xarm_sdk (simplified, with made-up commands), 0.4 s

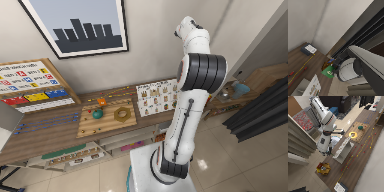R 582 -384 1198, -2 -1 -100, 2 -100 1, 0, tips 21 58 176, 33 76 177, 9 77 177, -14 60 80, -31 60 72. Base. Head -15 48. Camera 18 135 1596, 65 -17 -74, -26 -97 0
arm.set_servo_cartesian([582.0, -384.3, 1197.5, 179.6, 1.0, 1.2])
arm.set_gripper_position(0)
arm.move_thumb(21.3, 57.9, 175.8)
arm.move_index(33.3, 76.3, 177.4)
arm.move_middle(8.5, 76.6, 177.2)
arm.move_ring(-14.3, 60.2, 79.7)
arm.move_little(-31.1, 59.5, 71.9)
base.move(0.0, 0.0, 0.0)
head.move(-14.9, 47.9)

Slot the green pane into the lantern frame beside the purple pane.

arm.set_servo_cartesian([545.8, -473.8, 1122.9, 178.4, 0.8, -14.7])
arm.move_thumb(23.7, 80.2, 167.3)
arm.move_index(30.7, 65.5, 173.8)
arm.move_middle(7.8, 67.5, 172.8)
arm.move_ring(-14.7, 60.6, 79.5)
arm.move_little(-30.5, 59.5, 71.8)
head.move(-15.0, 47.9)
